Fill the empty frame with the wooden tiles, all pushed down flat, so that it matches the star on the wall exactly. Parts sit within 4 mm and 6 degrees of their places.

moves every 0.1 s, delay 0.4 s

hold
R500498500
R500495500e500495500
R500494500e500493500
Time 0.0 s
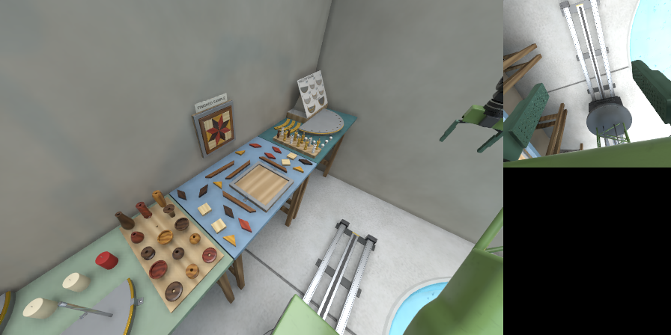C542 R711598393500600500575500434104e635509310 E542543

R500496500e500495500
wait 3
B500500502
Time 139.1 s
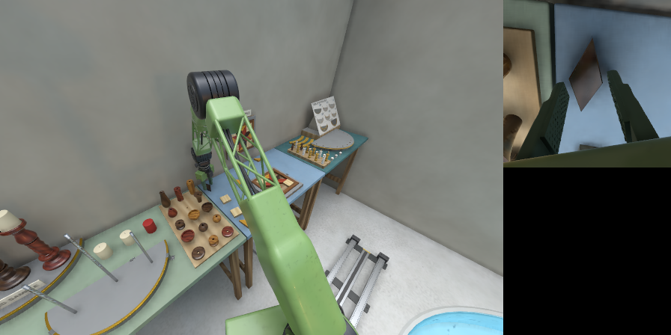C535 R431677446500600500545500589047e470526382 E488536

hold
R500494500
R500488500
R503483500
R508482500500499500500
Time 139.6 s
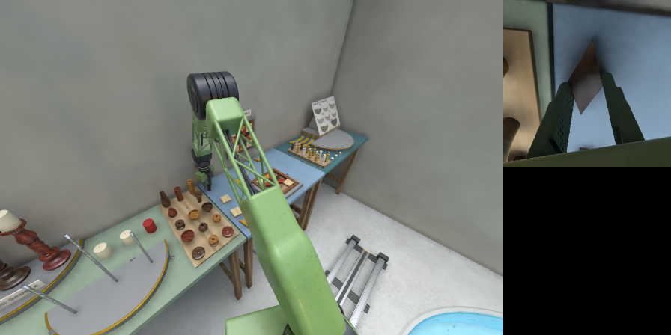C535 R431678446500600500545500589034e470526382 E488536

R517481500500498500500
R525483500500496500500
R535488501499495500500
R543492501499495500500
R550496501500495500500
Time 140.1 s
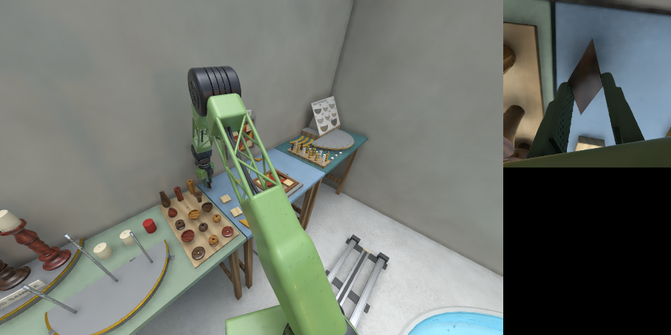C535 R433670446500600501544499590034e474520379 E488536

R553499501500495499500
R555500502500495499500
R555500501500495500500
R555500501500495500500
R554499501500495499500
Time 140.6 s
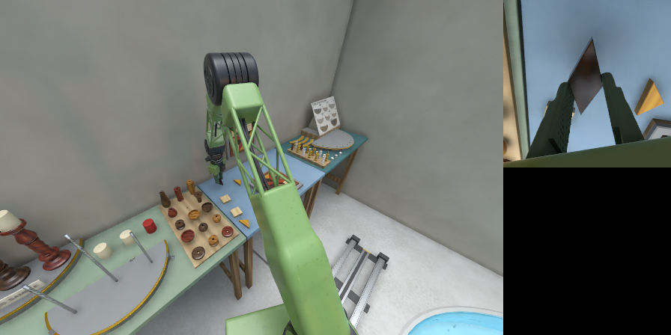C535 R455666447500600500536500593034e489513379 E488536

R555499501500495499500
R555500501500495500500
R555500501500495500500
R554500502500495499500
R554500501500494499500
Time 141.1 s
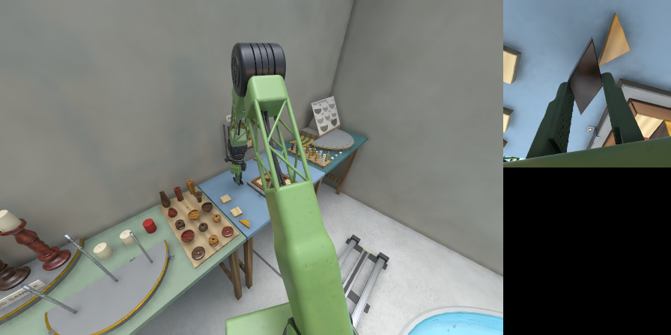C535 R485665447500600500527500596034e507509381 E488536

R554500501500495500500
R555500501500495500500
R554502501500495499500
R550505501500495499500
R544506501500495500500
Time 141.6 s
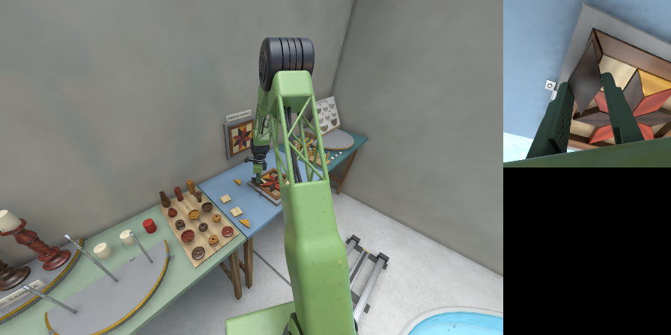C535 R515665448500600500517500599034e526507382 E488536

R535507501500495500500
R525506501500496499500
R515504501
R508502500500499500500
R503501500
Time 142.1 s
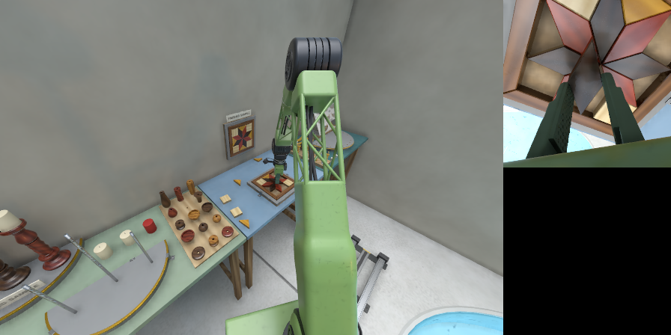C535 R541668448499600500508500600034e542508385 E488536

hold
hold
hold
R500501500
R500503500
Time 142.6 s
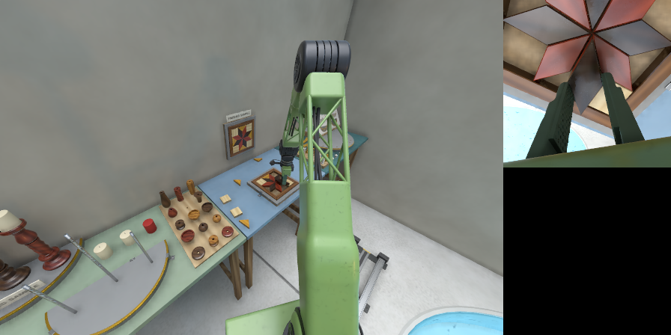C535 R547669449500600500504500600034e545509385 E488536

R500504500
R499505500
R500505500
R500506500
R500505500
R500503500
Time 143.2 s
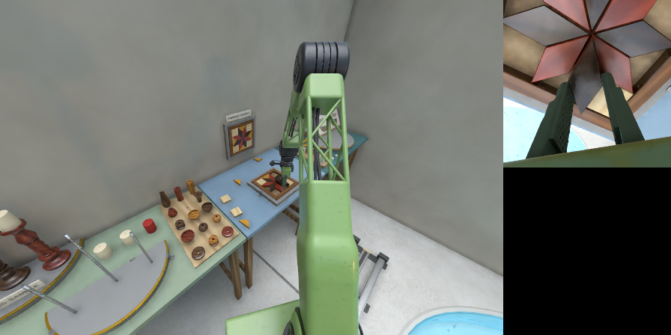C535 R547671449500600500504500600034e545510387 E488536

R500501500500500500510
R500500500500500500504
hold
R500500500
R500500500500500500475
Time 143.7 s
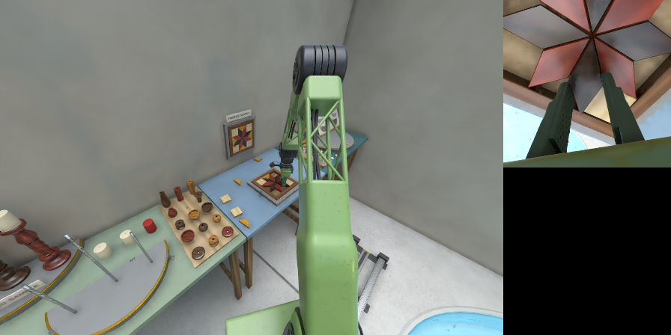C535 R547673449500600500504500600034e545511388 E488536

hold
hold
hold
hold
R500502500
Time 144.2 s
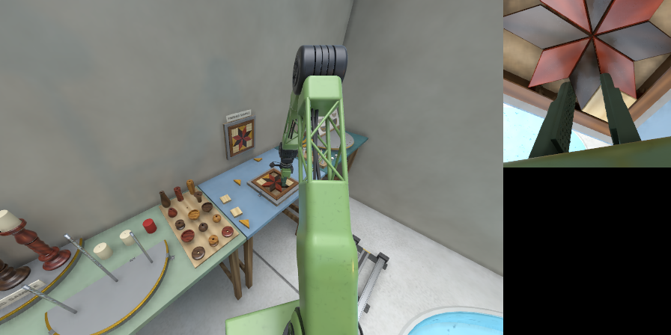C535 R547673449500600500504500600018e545511388 E488536

R500504500
R500505500
R500504500
R499503500
hold
hold
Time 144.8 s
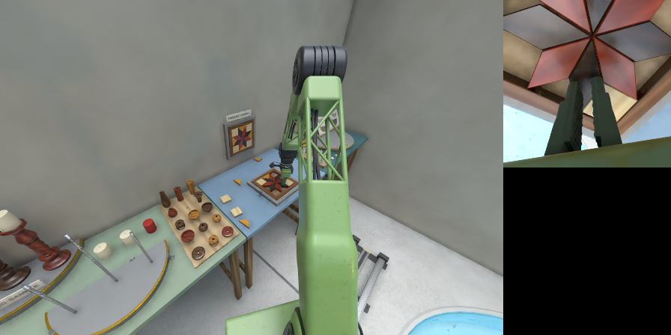C535 R547674449500600500504500600013e545512389 E488536

R500498500
R500493499
R497489499500502500500
R493487498500504500500
R485488496500507500500
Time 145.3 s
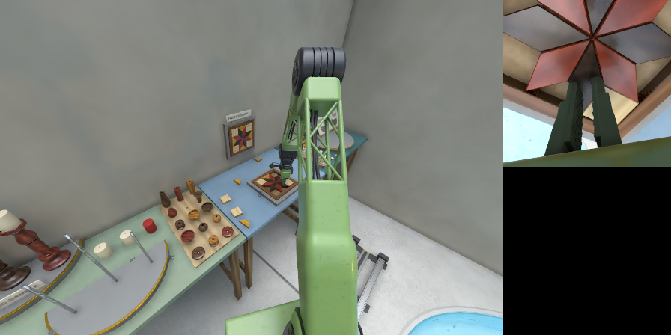C535 R547674449500600500504500600013e545512389 E488536

R477489492500510500540
R467492489500512500540
R459494487500513500540
R453497485500514500539
R451500484500514500500
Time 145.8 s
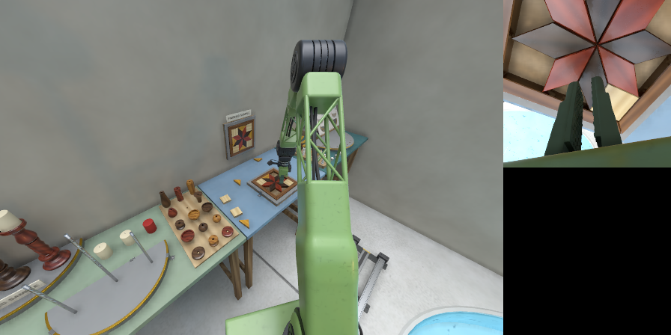C535 R541668447500600500514500599013e541508384 E488536

R450501484500514500500
R449500484500514500500
R449500484500514500500
R449500484500514501500
R449500484500514501500
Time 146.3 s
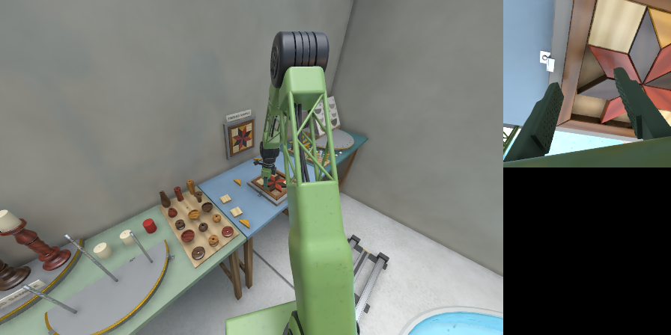C535 R516667439501600500539499592061e524504379 E488536

R449500484500514501500
R449502484500514500500
R450504484499514500500
R453508485500514501500
R459510487500513501500
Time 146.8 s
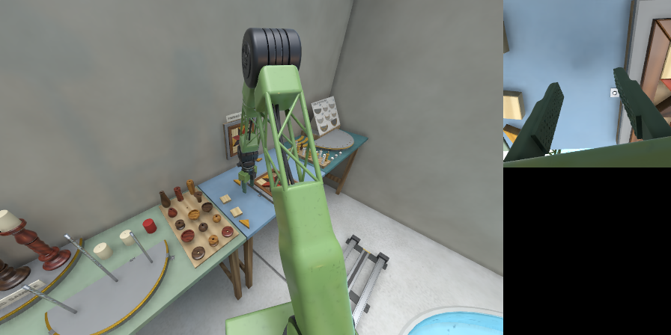C535 R488667430500600501562499578061e506504374 E488536

R468511490500512500500
R477510492500510500500
R486507495500506501500
R493504498500503501500
R498502500
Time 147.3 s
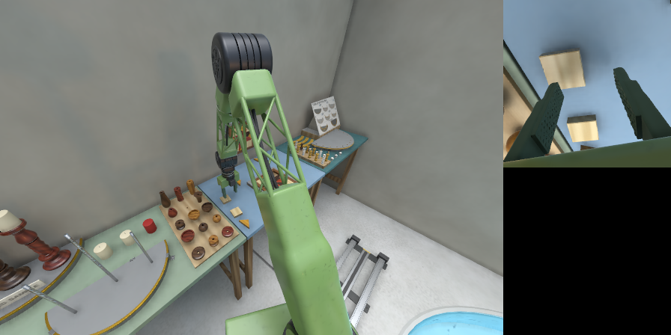C535 R465671422501600500580499560061e489507371 E488536

hold
hold
R500505499
R500509499
R500510500
R501506500500500500479
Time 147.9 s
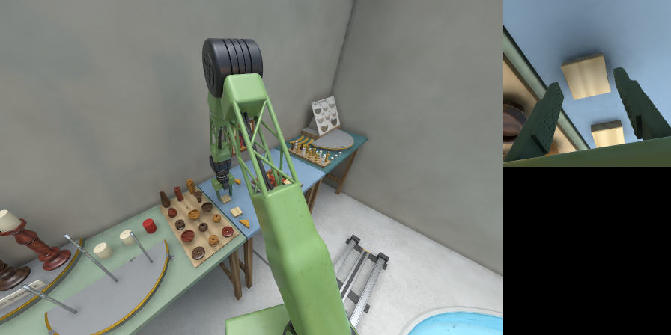C535 R461673421500600501584500555061e486508372 E488536

R500503500
R500502500
hold
hold
hold
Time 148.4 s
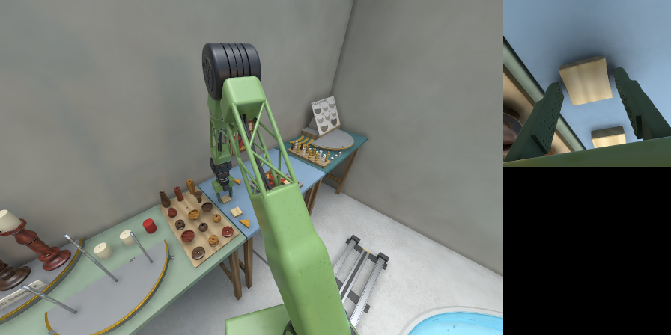C535 R461677421500600500584500555056e485511374 E488536

hold
R500495500
R501488500
R503482502
R506481505500499500500
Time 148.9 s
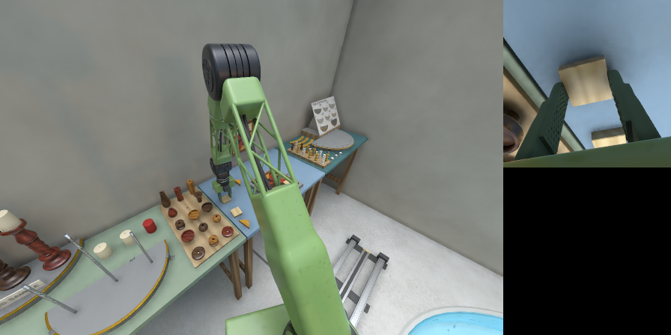C535 R461677421500600501584500555048e485511374 E488536

R513482510
R521483514500498500500
R529488520
R535492525500498500500
R540496529500497500500
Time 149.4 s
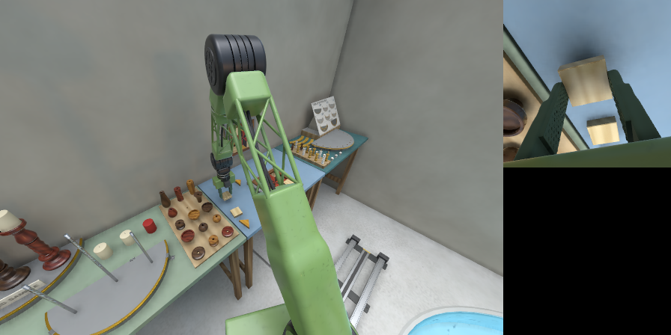C535 R464668423500600501583500556048e490506370 E488536

R543498531
R545500532500498499500
R545500532500497499500
R544500532
R544500532500498500500
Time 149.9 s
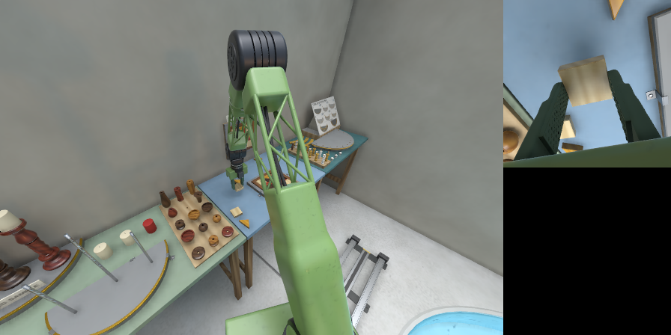C535 R483664437500600500581500559048e504505375 E488536

R544500531500498500500
R545500532501498500500
R545501532501497499500
R544503531
R540505529500498500500
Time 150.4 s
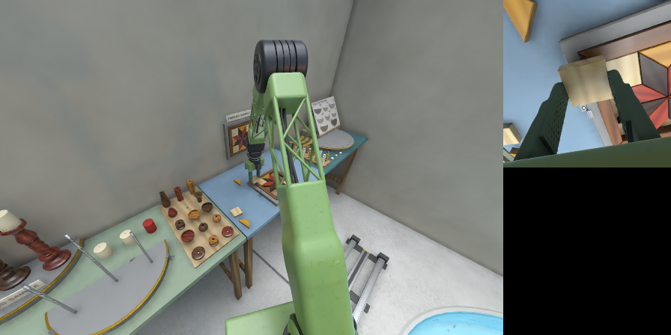C535 R508664454500600499578500563048e520510385 E488536

R536506526500498500500
R528506520500498500500
R520506514501498500500
R512505509
R506502505
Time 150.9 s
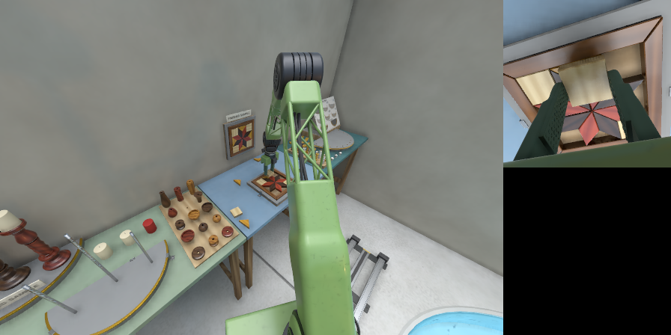C535 R530666470500600500575500566048e534517393 E488536

R502501502
hold
hold
hold
R500501500
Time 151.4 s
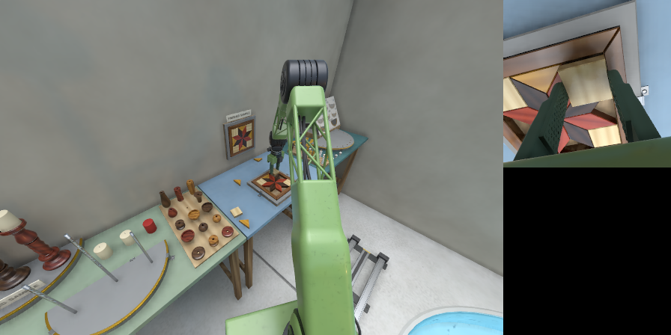C535 R537668475500600500574500567048e538520396 E488536

R500502500500499500500
R500503500
R499504500
R499505500
R500505500
R500505500
R500506500
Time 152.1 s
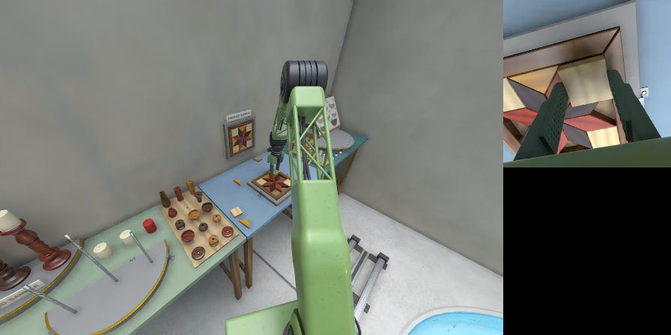C535 R537669475500600500573500568048e538521397 E488536

R500505500
R500502500
R500500500500500500510
R500500500500500500505
hold
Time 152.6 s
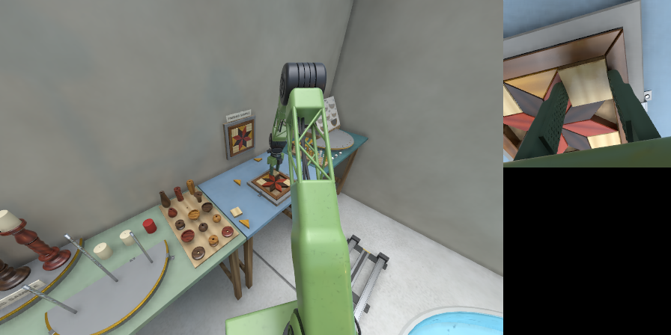C535 R536672475500600500574500568048e538522398 E488536

hold
hold
hold
R500500500500500500473
hold
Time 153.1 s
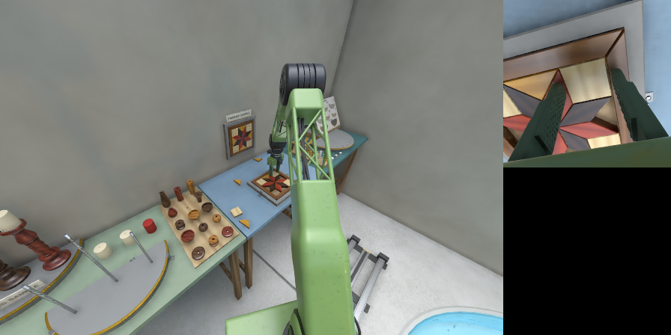C535 R536672475500600500573500568053e538522398 E488536

hold
hold
hold
hold
R500501500
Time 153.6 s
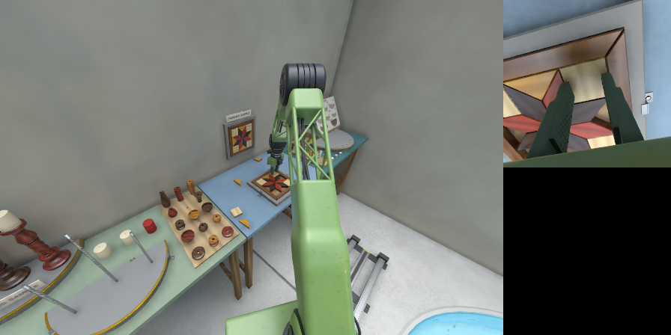C535 R536672475500600500573500568026e538522398 E488536

R500503500
R500505501
R500505501
R499503500
R500502500
R500502500
hold
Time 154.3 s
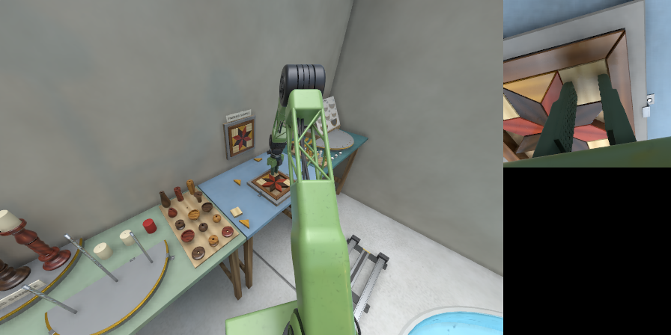C535 R536674475500600500573500568026e538523399 E488536

hold
R500499500
R500497500
R498493503
R496491508501500500500
R492492515502500501500
R489493522502500503487
R484495532503500504500
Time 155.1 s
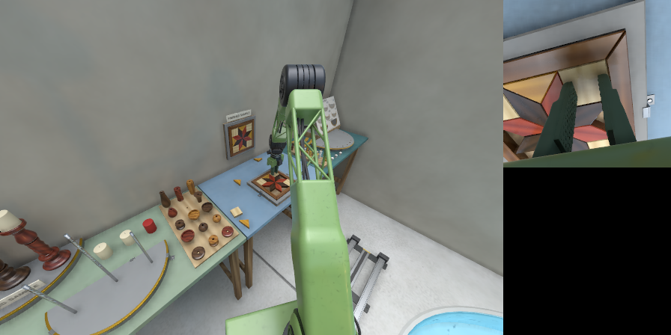C535 R536673475500600500573500568026e537522399 E488536

R480497540505500504500
R477499545506500504500
R476500548506500505500
R475501550506500506500
R475503550506500506500
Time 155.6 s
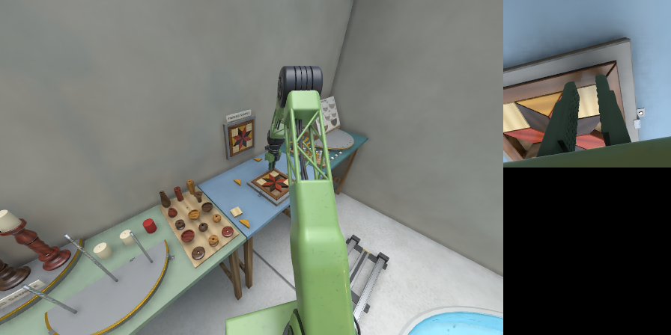C535 R530669487496600505573500568013e535527402 E488536

R477505546506500505500
R480506541506500504500
R484507532505501504500
R489506523503501503500
R494504514502500502500
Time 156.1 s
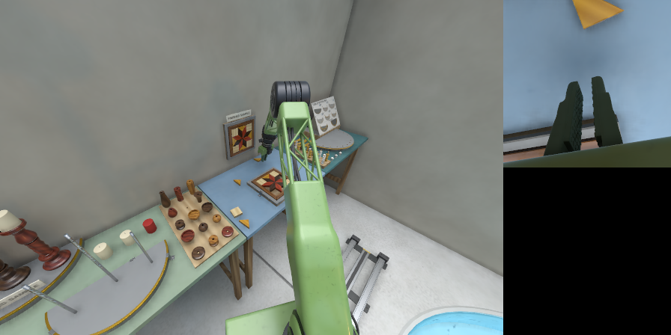C535 R517669513487598514573500568013e531540412 E488536

R496503507
R499501503
hold
hold
hold
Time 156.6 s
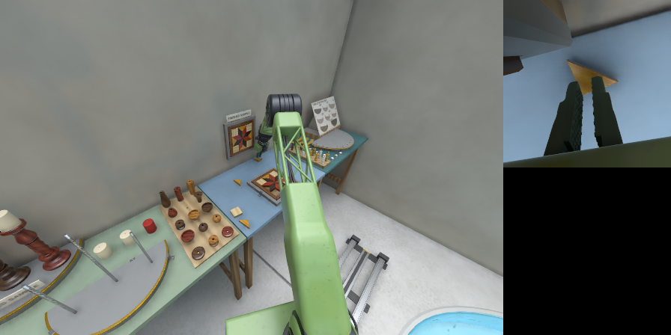C535 R510673526482596520574500567013e529549417 E488536

R499504501
R498508502
R498510502
R499508501
R500506500
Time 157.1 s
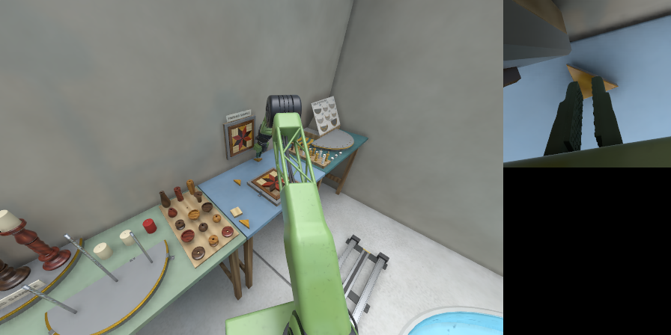C535 R510673527482596520574500567013e529549418 E488536

R500505500
R501502499
R503502497
R506502494
R508502491
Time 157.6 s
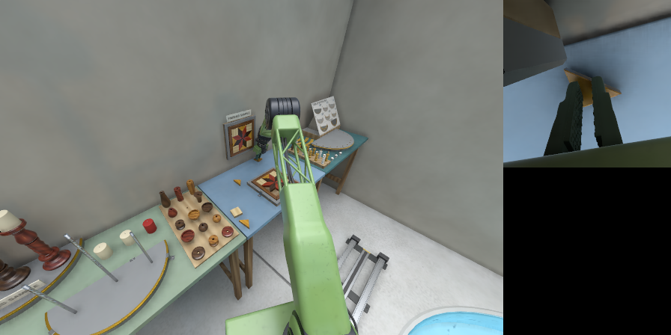C535 R509677528482596520574500567013e528552419 E488536

R511502488
R512503487
R509501490
R505499494
hold
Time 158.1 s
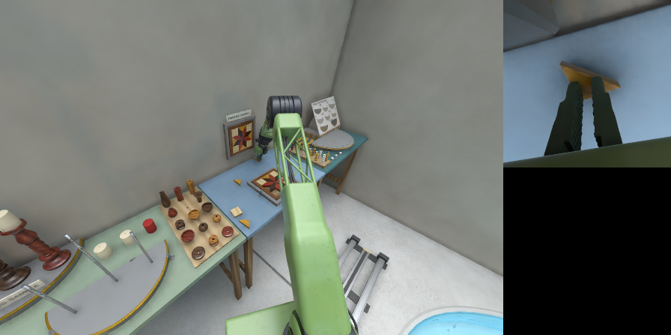C535 R513677524482596520574500567013e530548417 E488536

hold
R500500500
hold
R500499500
R500495500
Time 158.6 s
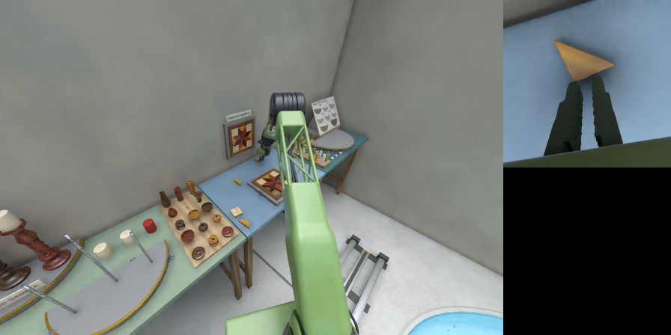C535 R515677521482596520574500567013e532546416 E488536

R500490500
R500486500500498499500
R500485500500496498500
R500485499500492497500
R501487498500488496534
R501491499500485495500
R501495499499483494500
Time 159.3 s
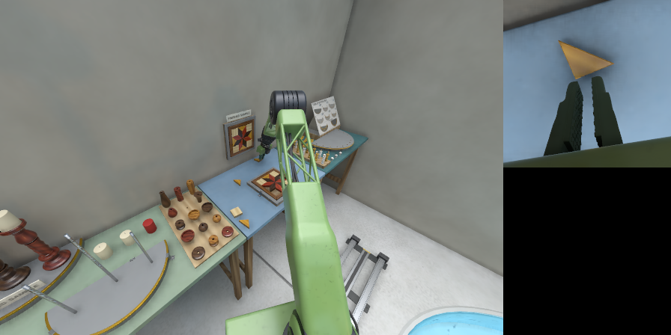C535 R515672521482596520572499570013e532544414 E488536

R501498498498483493500
R502499497498483493500
R502500497497482494500
R502501498497482494500
R501503498497483494500
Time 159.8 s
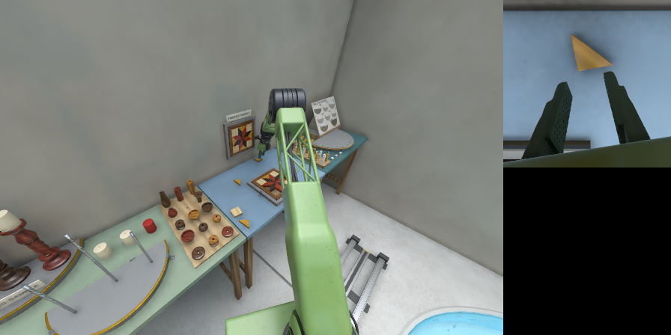C535 R516667520487598514549494587047e530543414 E488536

R501503498496483494500
R501507497496482495500
R500511498497482496500
R500511498497485497500
R500510499498488498500
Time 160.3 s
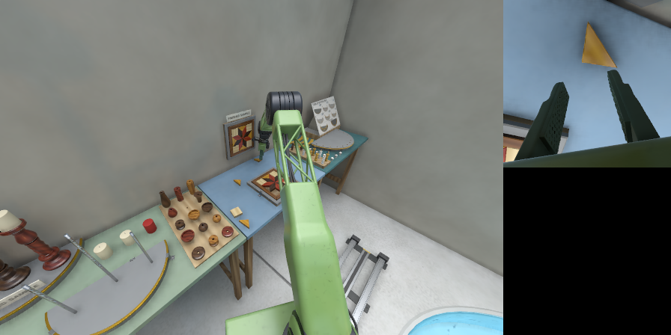C535 R517668519495600506518495598047e528546416 E488536

R501507500499492498500
R501504500499496499500
R500502500500498500500
hold
R500500499500500500500
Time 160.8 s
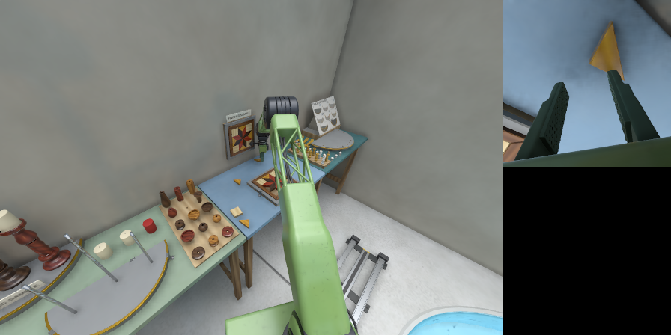C535 R517673518500600500492500600047e526551418 E488536

R500501500
R500499500
R500493500
R500487499
R500481496
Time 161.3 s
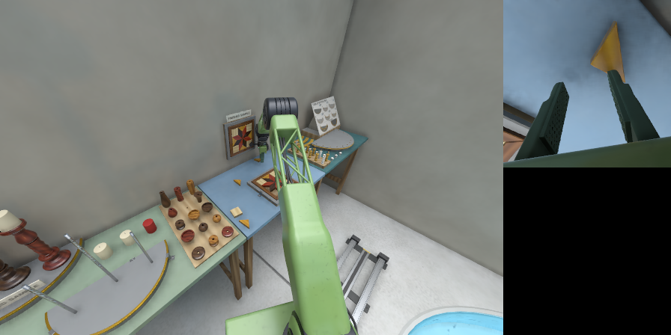C535 R517674518500600500490500599047e526551419 E488536

R501477491
R501478484
R502483478
R502489481
R501493487
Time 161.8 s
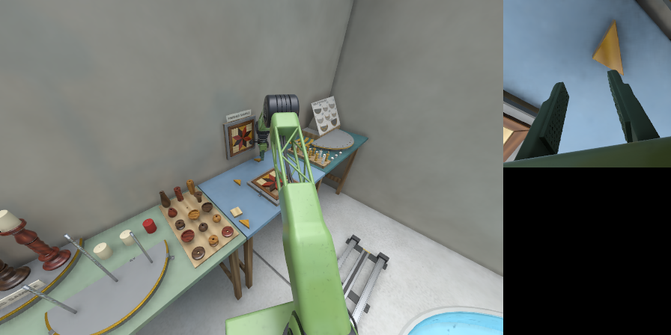C535 R517666516500600500490500599047e526546415 E488536

R500498494
hold
hold
hold
B500501499
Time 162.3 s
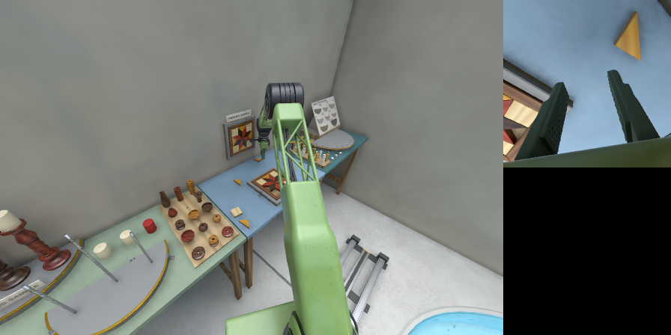C535 R518660508500600500490500599047e527537409 E488536

B496508489
B488520472
B481531455
B477536448
B477534451
B482524464
